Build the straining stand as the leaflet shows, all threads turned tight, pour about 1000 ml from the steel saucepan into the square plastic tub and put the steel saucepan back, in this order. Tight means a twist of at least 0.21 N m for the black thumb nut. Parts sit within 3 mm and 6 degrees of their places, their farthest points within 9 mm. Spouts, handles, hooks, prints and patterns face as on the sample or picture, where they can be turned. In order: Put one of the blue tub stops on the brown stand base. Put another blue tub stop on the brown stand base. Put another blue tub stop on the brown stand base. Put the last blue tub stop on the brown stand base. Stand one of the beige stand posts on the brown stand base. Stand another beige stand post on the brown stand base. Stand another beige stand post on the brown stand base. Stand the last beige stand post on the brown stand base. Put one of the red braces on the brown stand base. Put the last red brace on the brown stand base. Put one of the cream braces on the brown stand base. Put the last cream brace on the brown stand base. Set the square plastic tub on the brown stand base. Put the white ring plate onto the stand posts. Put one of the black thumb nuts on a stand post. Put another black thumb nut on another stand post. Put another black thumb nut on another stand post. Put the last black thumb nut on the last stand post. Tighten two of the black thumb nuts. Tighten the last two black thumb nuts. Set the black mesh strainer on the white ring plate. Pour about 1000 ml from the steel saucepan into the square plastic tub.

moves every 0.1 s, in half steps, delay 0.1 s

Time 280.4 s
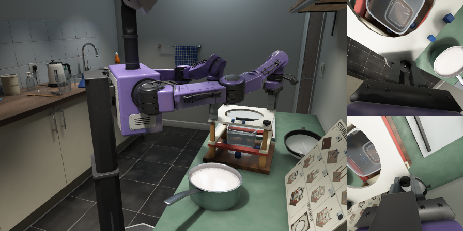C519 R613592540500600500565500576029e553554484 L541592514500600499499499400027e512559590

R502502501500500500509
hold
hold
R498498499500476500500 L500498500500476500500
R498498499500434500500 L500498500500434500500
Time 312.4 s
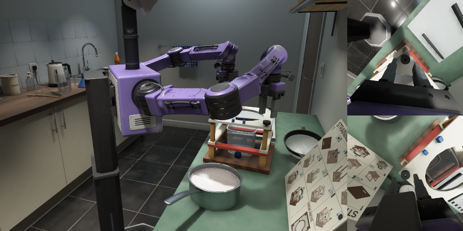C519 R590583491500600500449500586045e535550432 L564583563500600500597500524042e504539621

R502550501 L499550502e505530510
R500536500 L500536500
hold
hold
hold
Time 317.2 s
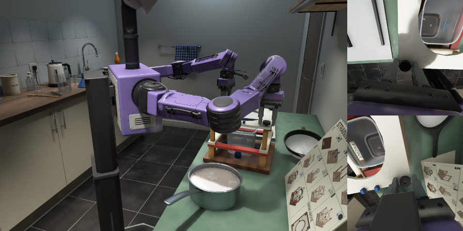C519 R590592491500600500593500463038e536561432 L564592563500600500452500412038e507556622

R500500500501362498500 L500500500500360500500e492450502
R500500500498362499500 L500500500500360500500
R500498500498360499500 L500500500500360500500e489452498
R499498502500360500500 L500498500500360500500
R499500502500360500500 L500498500500360500500e488452492
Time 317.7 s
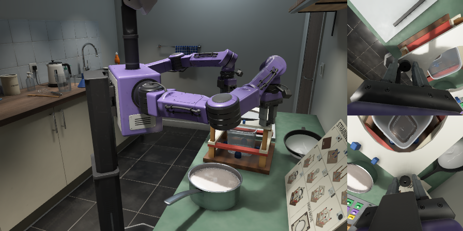C519 R590592491500600500582500557038e535558431 L564592563500600500548500412038e505545623

R500500500500360500500 L500498500500360500500
R500500500500362500500 L498500499500360500500e488454490
R500498500500362500500 L500500500500360500500
R500500500500362500500 L499500502500360500500e485456486
R500500500500360500500 L499498502500360500500
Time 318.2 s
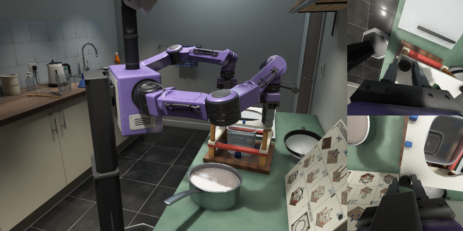C519 R590592491500600500498500600038e535554431 L564592563500600500600500492038e503535621

R500500500500360500500 L499498502500360500500
R500498500500360500500 L500498500500360500500e485454476
R498500499500360500500e498494499 L500500500500360500500
R498500499500360500500 L500500500498360499500
R500500500500362500500 L500500500500360500500
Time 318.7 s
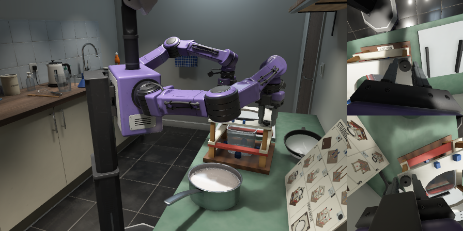C519 R590592491500600500415500553038e534552431 L564592563500600500561500580038e500525616

R500498500500362500500 L500500500500360500500e481456464
R499500502500384500500 L498498499500384500500
R500500500500426500500 L500498500500426500500
R500500500500466500500
hold
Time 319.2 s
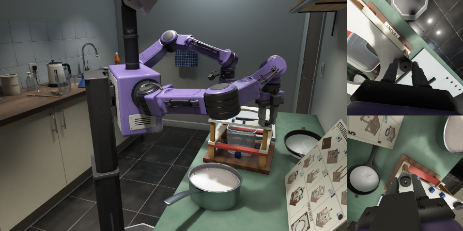C519 R590592491500600500405500469038e534550431 L564592563500600500477500597038e496517609

hold
hold
R499500502500500500462 L497500501500500500462
hold
R499500502
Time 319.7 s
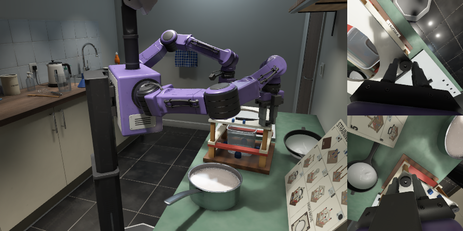C519 R590592491500600500406500465038e534550431 L564592563500600500473500596038e496517609

hold
R500500500500524500500 L500502500500524500500
R500500500500566500500 L500502500500566500500e509522523
R500502500500608500500 L500502500500608500500
R500502500500630500500 L500502500500632500500
